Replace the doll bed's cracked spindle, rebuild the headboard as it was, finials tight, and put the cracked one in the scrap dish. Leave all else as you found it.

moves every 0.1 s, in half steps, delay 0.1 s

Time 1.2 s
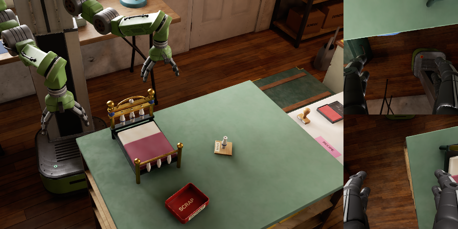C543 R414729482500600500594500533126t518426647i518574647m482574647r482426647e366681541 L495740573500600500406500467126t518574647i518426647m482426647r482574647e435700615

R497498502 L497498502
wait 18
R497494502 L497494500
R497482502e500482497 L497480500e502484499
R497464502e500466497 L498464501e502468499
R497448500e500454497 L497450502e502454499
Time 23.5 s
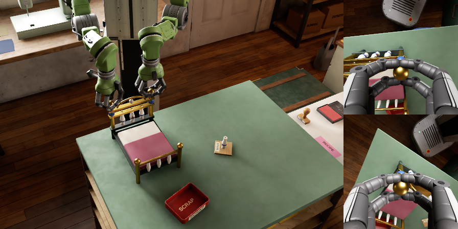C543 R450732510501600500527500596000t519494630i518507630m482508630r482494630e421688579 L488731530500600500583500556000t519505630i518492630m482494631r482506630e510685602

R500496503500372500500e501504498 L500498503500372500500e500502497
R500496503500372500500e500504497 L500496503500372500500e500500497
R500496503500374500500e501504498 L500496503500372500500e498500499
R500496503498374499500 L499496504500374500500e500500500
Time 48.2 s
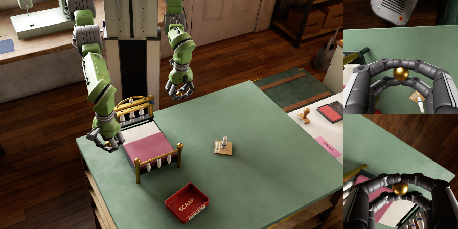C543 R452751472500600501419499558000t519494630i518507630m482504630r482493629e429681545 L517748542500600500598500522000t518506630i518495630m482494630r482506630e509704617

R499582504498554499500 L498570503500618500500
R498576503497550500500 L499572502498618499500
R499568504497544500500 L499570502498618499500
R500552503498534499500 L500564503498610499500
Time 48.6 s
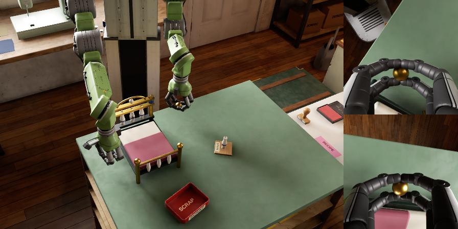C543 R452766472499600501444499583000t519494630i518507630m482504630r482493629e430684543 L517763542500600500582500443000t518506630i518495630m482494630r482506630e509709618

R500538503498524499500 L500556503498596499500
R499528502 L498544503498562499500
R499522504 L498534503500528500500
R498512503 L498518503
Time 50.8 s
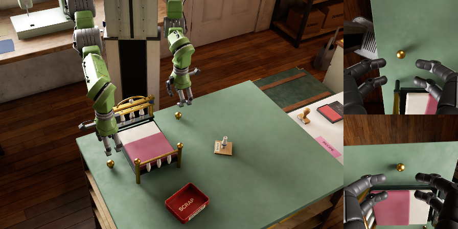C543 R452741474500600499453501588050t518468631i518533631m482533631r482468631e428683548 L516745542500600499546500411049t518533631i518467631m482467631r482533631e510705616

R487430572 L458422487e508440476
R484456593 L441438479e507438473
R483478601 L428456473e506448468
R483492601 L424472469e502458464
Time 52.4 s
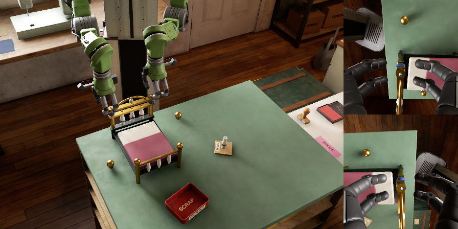C543 R446732508500600500453500588044t518471631i518530631m482530631r482470631e420689578 L492733532500600500547500411044t518530631i518470631m482470631r482530631e510689604

R499524502t500510500i500488500m500488500r500512500 L499524502t500490500i500512500m500512500r500488500e500520500
R500512503t500509500i500489500m500489500r500511500 L499512502t500491500i500512500m500511500r500488500
R500502503i500495500m500495500r500505500 Li500505500m500505500r500494499
Rt500506500i500495500m500499500r500501500 Lt500495500i500505500m500499500r500499500
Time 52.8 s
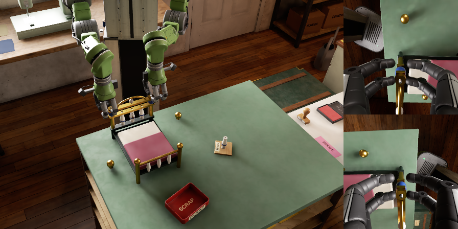C543 R446737508500600500453500588015t518484631i518515631m482517631r482484631e420693578 L492737532500600500546500411014t518515631i518485631m482483631r482516631e510693604

Rt500494499i500498499m500497498r500503498 Lt500506500i500501499m500503499r500497498
Rt500495498i500496497m500493496r500507496 Lt500505498i500504497m500507496r500493496
Rt500497498i500494496m500491496r500509496 Lt500502498i500506496m500510496r500490495
Rt500501498i500495497 Lm500509496
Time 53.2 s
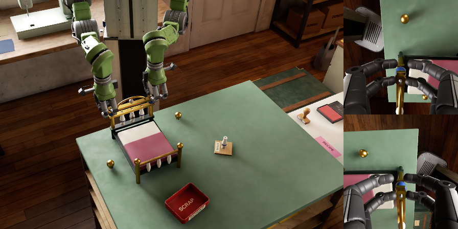C543 R446737508500600500453500588015t518481629i518512629m482516630r482484630e420693578 L492737532500600500546500411015t518519630i518488629m482484630r482516630e510693604

Rm500492496r500508496 Lt500499499
hold
hold
hold
hold
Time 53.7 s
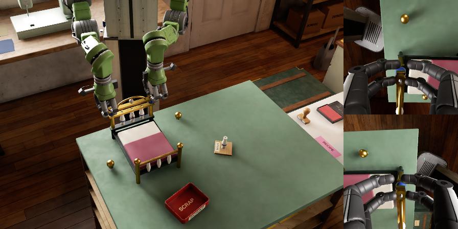C543 R446737508500600500453500588010t518482628i518508627m482516630r482484630e420693578 L492737532500600500546500411009t518518628i518492627m482484630r482515630e511693604

hold
hold
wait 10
R499480502 L502480501
R500462500 L504462501
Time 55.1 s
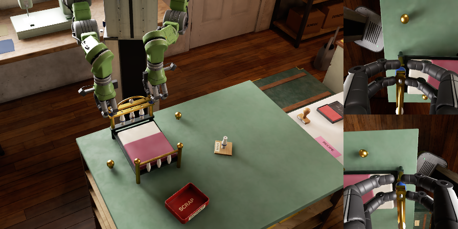C543 R446737508500600500453500588010t518482628i518508627m482516630r482484630e420692578 L492737532500600500546500411009t518518628i518492627m482484630r482515630e510692604

R499462492 L520458500
R495476479 L538468498r500492496e500476500
R490488453 L559486494
R487498429 L571504490
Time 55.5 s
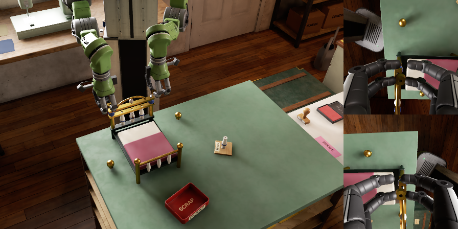C543 R446730505500600500453500588010t518482628i518508627m482516630r482484630e421688573 L497729531500600500546500411009t518518628i518492627m482484630r482515630e511688604

R488510425 L561532490
R490520433 L544552495
R493548462 L521578498
R495576486i500501500 L506592502
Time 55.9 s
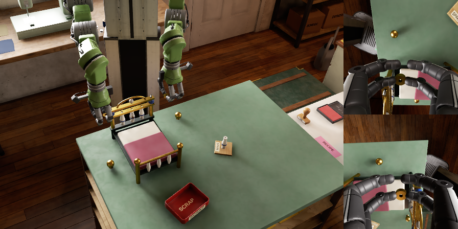C543 R443733490500600501453499588010t518482628i518508627m482516630r482484630e423688562 L508737529499600500546501411009t518518628i518492627m482484630r482515630e511694604

R499600502 L499600504
R499608504 L499600504
R499616504 L498600503
R500614503498502499500 L499596502
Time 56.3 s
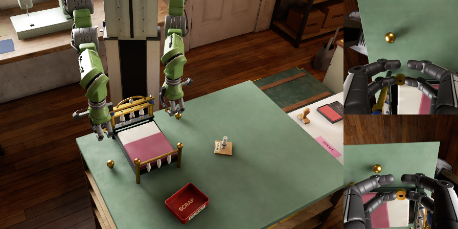C543 R443754490500600501453499588011t518482628i518509627m482516630r482484630e422695563 L509758529500600501546501411009t518518628i518492627m482484630r482515630e511701606

R500600503 L499582502
R500580503 L499564502
R500558503 L499546502
R499540504 L498532503
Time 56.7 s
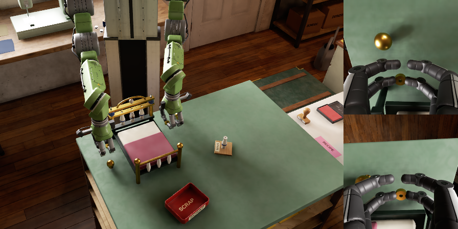C543 R443771489500600501454499589011t518482628i518509627m482516630r482484630e423698563 L509772529500600501546501411009t518518628i518492627m482484630r482515630e511704606

R499520504 L499516502
hold
hold
hold
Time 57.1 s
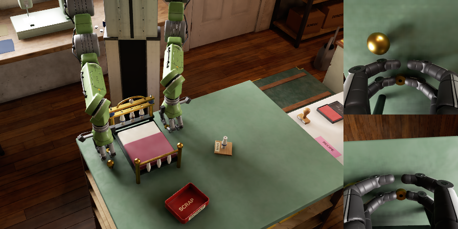C543 R443777490500600500454500589011t518482628i518509627m482516630r482484630e423699562 L509777529500600500546500411009t518518628i518492627m482484630r482515630e511705606

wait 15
Li500499500m500508496
Rt500496501i500506502m500499498r500501498 Lt500504501i500493502m500501498r500499498
Rt500490503i500517504m500509501r500490501 Lt500511503i500483504m500491500r500510500
Rt500486503i500522504m500516501r500484501 L499498502500498500500t500514504i500478504m500485501r500516501
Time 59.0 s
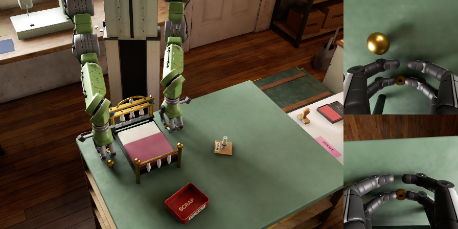C543 R443777490500600500454500589021t518478629i518515629m482518630r482482630e423699562 L509777529500600500546500411021t518522629i518485629m482482630r482518630e511705606

Rm500515501r500485501 Li500482503m500485502r500516502
R499496502t500493501i500510501m500510501r500490501 L500496503500500500500t500506502r500510501
R499476502t500496501i500506501m500506501r500496501 L500478503t500504501m500496500r500504500
R500450500m500502500 L499452502m500499500
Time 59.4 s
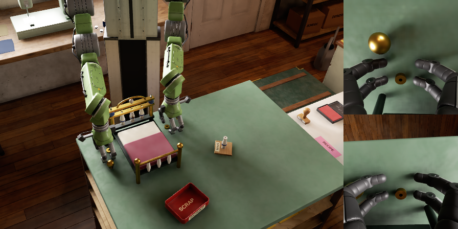C543 R443775490500600500454500589050t518467631i518532631m482533631r482468631e423699563 L509775529500600500547500412049t518533633i518468632m482468631r482533631e511705606

R500420500t500501500i500501500 L499422502t500500499
R499400504m500499500 L499402504t500499499
R499386504 L500388503
R499384504 L498386503
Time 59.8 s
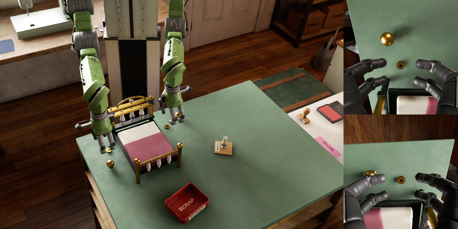C543 R443756490500600500454501589050t518467631i518533631m482533631r482467632e422696565 L509757530500600499547500412049t518533632i518468632m482468631r482533631e511700607

R501386513 L490386503
R503392527 L478392503
R506412554 L454412509
R507436575 L435434514
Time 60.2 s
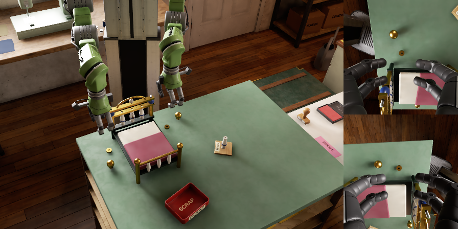C543 R444735495501600499454501589050t518468631i518533631m482532631r482467632e422690568 L504736530500600499547499412049t518533631i518468632m482468631r482533631e511692605

R508464578 L431462517
R506482564 L442482515
R505496538 L466496510
R502500514
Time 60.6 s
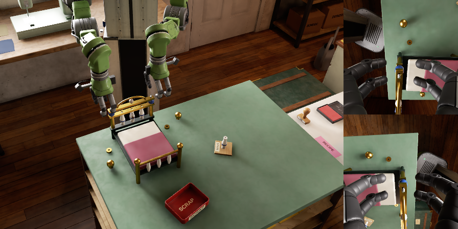C543 R445730507500600499454501589050t518468631i518533631m482532631r482467632e420690577 L493730533501600500547500412049t518533631i518468632m482468631r482533631e511688605

hold
hold
hold
hold
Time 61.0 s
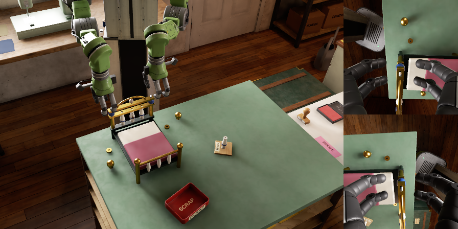C543 R445730507500600500454500589050t518468631i518533631m482532631r482467632e420690577 L493731532500600500547500412049t518533631i518468632m482468631r482533631e511688605

hold
R499500504
R498500503
L499500502
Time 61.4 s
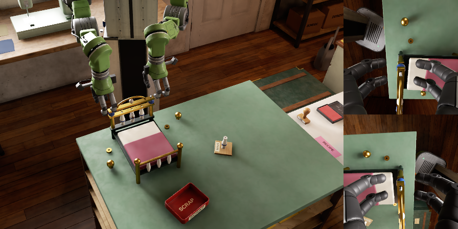C543 R445730508500600500454500589050t518468631i518533631m482532631r482467632e420690577 L493730533500600500547500412049t518533631i518468632m482468631r482533631e511688605

hold
hold
R500520503t500505499i500494499m500495499r500505499 L500520503t500495499i500505499m500505499r500494499
R500542503t500511499i500488499m500489499r500511499 L500540503t500489499i500511499m500511499r500489499
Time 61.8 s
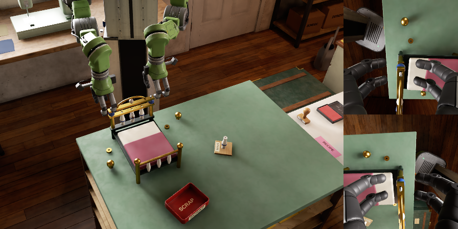C543 R445731507500600500454500589049t518468631i518533631m482532631r482467632e420690577 L493731533500600500547500412049t518533631i518468632m482468631r482533631e511688605

R502546501m500489499r500511499 L499544502t500489499i500511499m500511499r500489499
R500532500t500510500i500488500m500488500r500512500 L500534500t500490500i500512500m500512500r500488500
R499518502t500509500i500488500m500488500r500512500 L500518500t500491500i500512500m500512500r500488500
Ri500495500m500495500r500505500 L500506503i500505500m500505500r500495500
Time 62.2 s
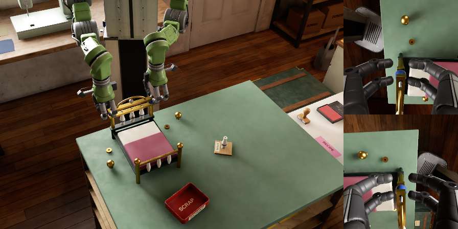C543 R445739507500600500454500589019t518482631i518517631m482517631r482482631e420694578 L493739532500600500547500412019t518518631i518483631m482483631r482517631e511693606

R500498503t500506500i500495500m500495500r500506500 Lt500494500i500506500m500505500r500495500
Rt500494499i500498498m500498498r500503498 Lt500506499i500502498m500503498r500498498
Rt500495498i500495497m500494496r500506496 Lt500505499i500505497m500506497r500494497
Rt500498498i500494496m500492495r500509495 Lt500502498i500506496m500508495r500492495
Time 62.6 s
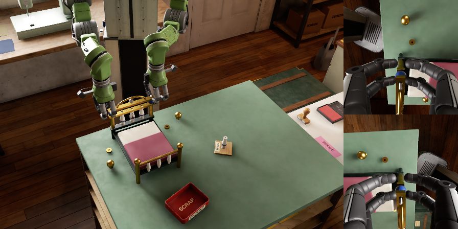C543 R445739508500600500454500589015t518481630i518512629m482515630r482485631e420694578 L493739533500600500547500412015t518519630i518488629m482485631r482515630e511693606

Rm500492496 Lr500492496
Rr500508496
Ri500499500
hold
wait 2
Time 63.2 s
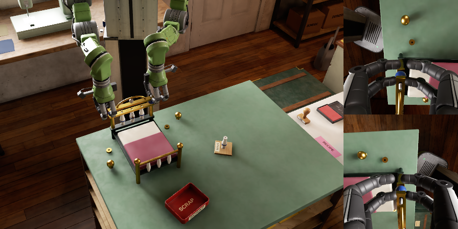C543 R445739508500600500454500589009t518483628i518508627m482515630r482486630e420694578 L493739533500600500547500412008t518517629i518493627m482485630r482515630e511693606

R500498500
L500498500
hold
L499498502
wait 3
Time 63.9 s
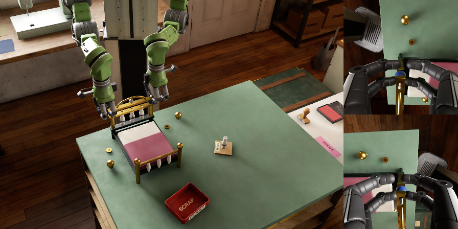C543 R445739507500600500454500589009t518483628i518508627m482515630r482486630e420694578 L493739532500600500547500412008t518517629i518493627m482485630r482515630e511693606

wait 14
R499480502 L499480502
R500462500 L499462502
R501454498 L500454500
R505462494 L505462494
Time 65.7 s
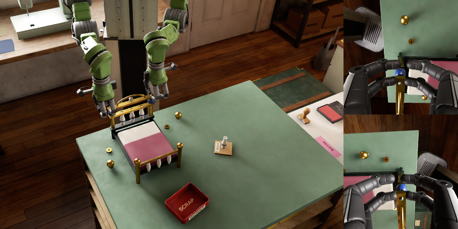C543 R445735507500600500454500589009t518483628i518508627m482515630r482486630e420692577 L493735532500600500547500412008t518517629i518493627m482485630r482515630e511690605

R515476476 L514476473
R525490452 L525492452
R539498427 L539498427
R549498409e520488453 L548500411e496508418
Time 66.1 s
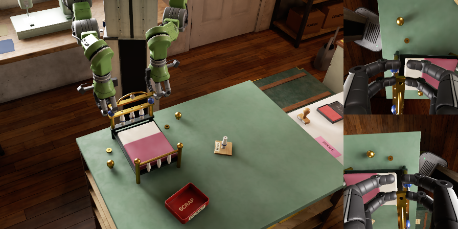C543 R449731500500600500454500589009t518483628i518508627m482515630r482486630e424688567 L496731526500600500547500412008t518517629i518493627m482485630r482515630e509688596

R555498401e541470406 L552498402498500499500e499506447
R554498403 L551498403
R548494411 L546496413
R540504428 L540504425
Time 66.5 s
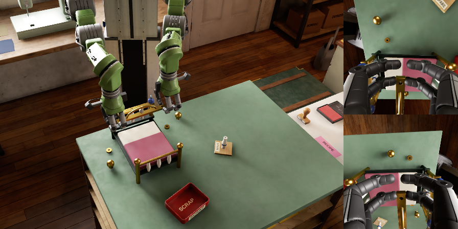C543 R459731480500600501454499589009t518483628i518508627m482515630r482486630e433681549 L507731505500600501547501412008t518517629i518493627m482485630r482515630e510687578

R527528453 L527528453
R513554475 L513554475
R504584495 L504582495
R499596502 L499596502
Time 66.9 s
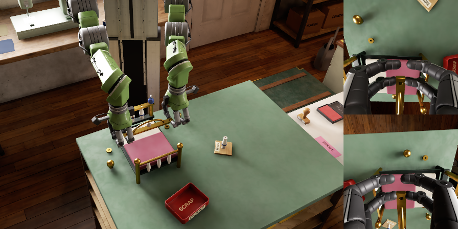C543 R464739471500600501454499589009t518483628i518508627m482515630r482486630e436680542 L512739496500600501547501412008t518517629i518493627m482485630r482515630e511690572

R498594503 L496594505
R499576502 L498576503
R499556502 L498556503
R499538504 L499538502
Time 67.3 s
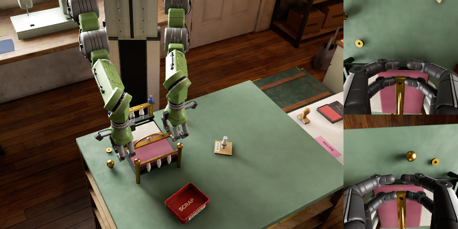C543 R464757471500600501454499589009t518483628i518508627m482515630r482486630e436683541 L512757496500600501547500412008t518517629i518493627m482485630r482515630e511696573

R499520504 L498520503
hold
hold
hold
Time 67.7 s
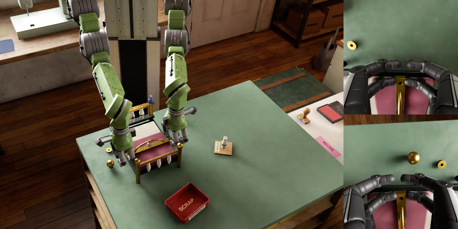C543 R465761470500600500454500589009t518483628i518508627m482515630r482486630e436683541 L512761496500600500547500412008t518517629i518493627m482485630r482515630e511697574

hold
hold
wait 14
Rt500499500i500501500m500493496r500507496 Lt500501500i500499501m500507497r500493497
Rt500494503i500508504m500501500r500499500 Lt500506503i500491505m500499501r500501501
